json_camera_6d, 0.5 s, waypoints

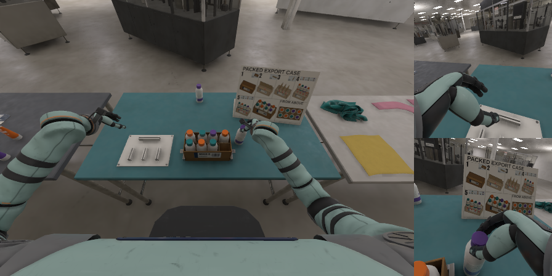R 180 -50 678, -43 20 88, 64 -62 46, 25, tips 13 20 104, 20 56 105, 6 58 105. L -348 -62 552, 43 17 89, 67 60 -44, 44, tips 13 -11 105, 20 -67 105, 5 -68 105. Base. Head 0 53. Camera 650, 0 -59 -81
{"right": {"position": [0.180, -0.050, 0.678], "rotation": [-0.636, -0.759, -0.140, 0.639, -0.620, 0.456], "gripper": 0.025, "thumb": [0.013, 0.020, 0.104], "index": [0.020, 0.056, 0.105], "middle": [0.006, 0.058, 0.105]}, "left": {"position": [-0.348, -0.062, 0.552], "rotation": [0.607, -0.782, -0.143, 0.668, 0.599, -0.442], "gripper": 0.044, "thumb": [0.013, -0.011, 0.105], "index": [0.020, -0.067, 0.105], "middle": [0.005, -0.068, 0.105]}, "base": [0.000, 0.000, 0.000], "head": [0.001, 0.926]}

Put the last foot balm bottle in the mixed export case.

{"right": {"position": [0.129, -0.093, 0.539], "rotation": [-0.741, -0.626, -0.243, 0.436, -0.724, 0.534], "gripper": 0.010, "thumb": [0.014, 0.035, 0.101], "index": [0.019, 0.050, 0.104], "middle": [0.005, 0.051, 0.103]}, "left": {"position": [-0.349, -0.062, 0.552], "rotation": [0.607, -0.782, -0.143, 0.668, 0.599, -0.442], "gripper": 0.044, "thumb": [0.013, -0.011, 0.105], "index": [0.020, -0.067, 0.105], "middle": [0.005, -0.068, 0.105]}, "base": [0.000, 0.000, 0.000], "head": [0.001, 0.926]}
